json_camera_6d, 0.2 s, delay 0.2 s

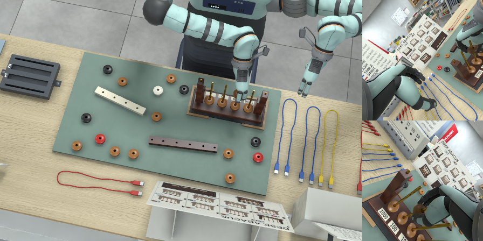R 198 -90 1789, -3 40 92, -7 91 -40, 24, tips 13 20 104, 18 55 105, 3 59 105. L 390 -114 1695, -3 40 91, 35 -85 39, 49, tips 12 -8 104, 18 -70 105, 3 -70 105. Base. Camera 2583, 3 -40 -92
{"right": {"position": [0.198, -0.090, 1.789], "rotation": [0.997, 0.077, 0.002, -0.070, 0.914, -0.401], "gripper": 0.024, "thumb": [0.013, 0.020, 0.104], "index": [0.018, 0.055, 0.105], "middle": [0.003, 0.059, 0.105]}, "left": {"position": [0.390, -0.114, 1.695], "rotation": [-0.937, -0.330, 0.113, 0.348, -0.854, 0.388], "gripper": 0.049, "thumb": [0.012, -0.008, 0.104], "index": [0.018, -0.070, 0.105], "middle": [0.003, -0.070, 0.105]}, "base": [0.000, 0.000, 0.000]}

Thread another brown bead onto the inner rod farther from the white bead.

{"right": {"position": [0.198, -0.082, 1.807], "rotation": [0.997, 0.077, 0.002, -0.070, 0.914, -0.400], "gripper": 0.010, "thumb": [0.014, 0.036, 0.100], "index": [0.017, 0.046, 0.102], "middle": [0.004, 0.052, 0.103]}, "left": {"position": [0.390, -0.115, 1.695], "rotation": [-0.937, -0.330, 0.113, 0.348, -0.853, 0.388], "gripper": 0.050, "thumb": [0.012, -0.008, 0.104], "index": [0.018, -0.070, 0.105], "middle": [0.003, -0.070, 0.105]}, "base": [0.000, 0.000, 0.000]}
